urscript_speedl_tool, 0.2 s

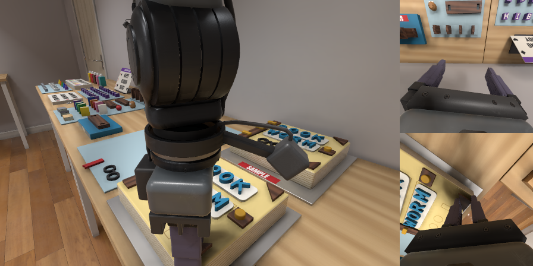R -13 213 167, 0 100 0, -8 0 -100, 25. L -307 20 1225, 0 100 0, -50 0 87, 94. Base. Camera 287, 0 39 92, 100 1 0

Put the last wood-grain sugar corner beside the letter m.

speedl(in_tool([-0.003, 0.000, 0.037, 0.01, -0.01, 0.00]), a=5) # right
rq_move(147) # right
speedl(in_tool([0.000, 0.000, 0.000, 0.00, 0.00, 0.00]), a=5) # left
rq_move(0) # left
set_base([0.000, 0.000, 0.00])
